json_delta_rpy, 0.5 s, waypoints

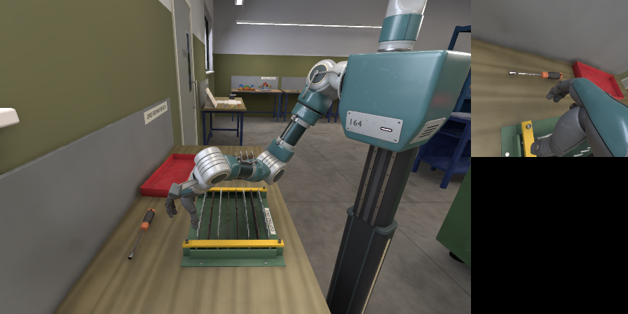R 533 -219 142, 0 -1 -100, 42 -91 1, 78, tips 15 -1 124, 23 90 125, 6 94 125, -10 40 66, -22 39 60. Base. Camera 669 304 553, -47 -80 -38, -86 50 2

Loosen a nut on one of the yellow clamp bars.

{"arm": {"position": {"x": -2.0, "y": 1.7, "z": -35.1}, "rotation": {"roll": 0.1, "pitch": 0.3, "yaw": 5.9}, "grip": 0.36, "thumb": {"thumb_x": 0.0, "thumb_y": 22.1, "thumb_z": 0.0}, "index": {"index_x": 0.6, "index_y": -24.0, "index_z": 0.2}, "middle": {"middle_x": 0.0, "middle_y": -23.8, "middle_z": 0.1}, "ring": {"ring_x": 0.0, "ring_y": 0.2, "ring_z": 0.2}, "little": {"little_x": 0.4, "little_y": 0.7, "little_z": 0.7}}, "base": {"forward": -0.4, "left": 0.8, "turn_left": -0.1}}
